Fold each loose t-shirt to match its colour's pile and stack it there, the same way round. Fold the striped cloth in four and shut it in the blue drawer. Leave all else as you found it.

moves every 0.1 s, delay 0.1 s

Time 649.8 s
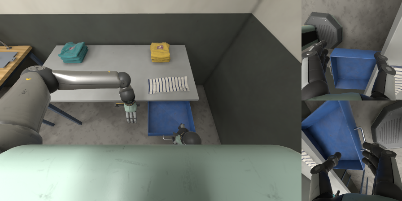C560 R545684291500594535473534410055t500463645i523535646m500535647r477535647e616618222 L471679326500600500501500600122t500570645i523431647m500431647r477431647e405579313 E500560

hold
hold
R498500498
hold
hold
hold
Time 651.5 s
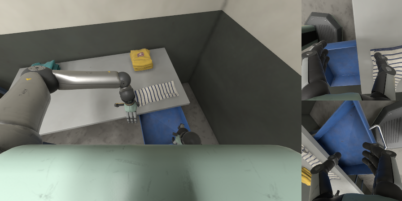C560 R545684291500594535473533410055t500463645i523535646m500535647r477535647e616618223 L471679327500600499501501600122t500570645i523431647m500431647r477431647e407579318 E500560

B549515446
R500499498 B541513454
B532510463
B523507474
B512504487
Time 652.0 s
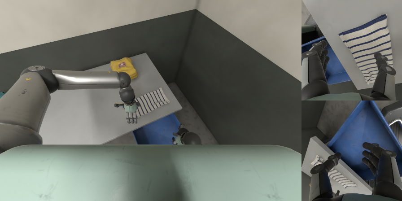C560 R545684290500594535473533410055t500463645i523535646m500535647r477535647e617617222 L471679325500600499501501600122t500570645i523431647m500431647r477431647e406579313 E500560

hold
hold
hold
hold
hold
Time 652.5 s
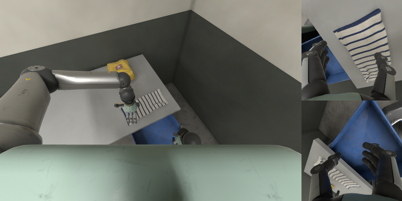C560 R544684291500594535473534410055t500463645i523535646m500535647r477535647e616618224 L471679327500600500501500600122t500570645i523431647m500431647r477431647e405579313 E500560

hold
hold
hold
hold
R499499499e506495507
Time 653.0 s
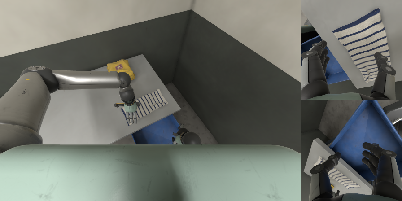C560 R544684291500594535473533410055t500463645i523535646m500535647r477535647e616617223 L471679326500600500501500600122t500570645i523431647m500431647r477431647e405579313 E500560

Re513490513
Re513489514 L500500500
Re510491511
Re509492509
Re507494508
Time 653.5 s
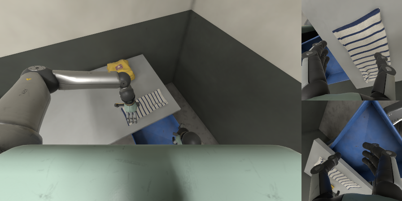C560 R544684291500594535473534410055t500463645i523535646m500535647r477535647e623612232 L471679327500600500501500600122t500570645i523431647m500431647r477431647e405579312 E500560

R498499497e505496507
Re503497507
hold
Re501498509
hold
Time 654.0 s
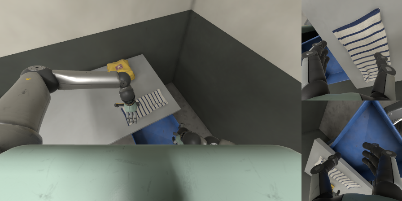C560 R544683291500594535473533410055t500463645i523535646m500535647r477535647e626609238 L471679327500600500501500600122t500570645i523431647m500431647r477431647e405579312 E500560

Re501499515
R499501497500500500500e499500519
Re499499519
Re497500518
R500501498e496499521
